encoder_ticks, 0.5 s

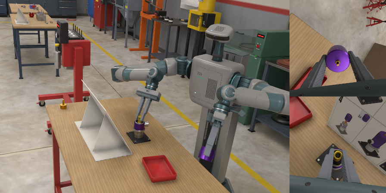R joints 80 34 -70 127 -122 96 70, 604 -87 121, 54 15 -82, 28 -96 0, 20. L joints 109 58 -97 103 -107 80 164, 713 405 202, 53 14 -84, 73 43 53, 57. Torso joints 632. Base. Camera 1651 908 850, -68 -63 -38, -70 71 8
2956,2433,1247,3497,658,3139,2840,20,3289,2703,943,3217,833,2954,3914,57,632,0,0,2048

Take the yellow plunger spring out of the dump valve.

3018,2385,1283,3467,730,3176,2835,10,3289,2703,943,3217,834,2954,3914,47,632,0,0,2048
